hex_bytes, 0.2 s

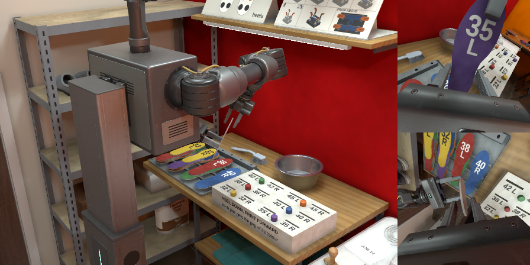R 110 688 1740, -40 91 11, 87 42 -24, 32. L 57 786 1763, 87 42 -24, -24 -6 -97, 59. Base. Camera 1722, -1 39 92, 100 4 0

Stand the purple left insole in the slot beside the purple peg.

8027FC829800800800B638008008008008008008B7800800800
